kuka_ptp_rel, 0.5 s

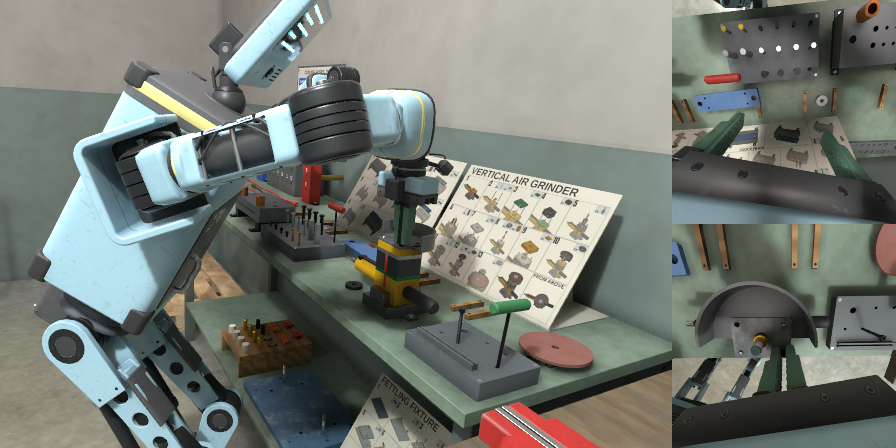R joints 140 30 -101 101 -72 87 26, 491 -116 161, 1 0 -100, 68 -74 1, 8. L joints 152 79 -88 122 -65 115 -119, 348 387 254, 1 1 -100, -21 98 0, 106. Torso joints 386. Base. Camera 378 -1048 407, -2 97 -24, 100 3 7

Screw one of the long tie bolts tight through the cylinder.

R: PTP_REL {A1 3.11, A2 -0.91, A3 -4.26, A4 -0.22, A5 2.30, A6 -2.71, A7 40.14}
R: GRIP(0.0)
L: PTP_REL {A1 -0.11, A2 0.13, A3 -0.08, A4 0.05, A5 -0.11, A6 -0.09, A7 -0.12}
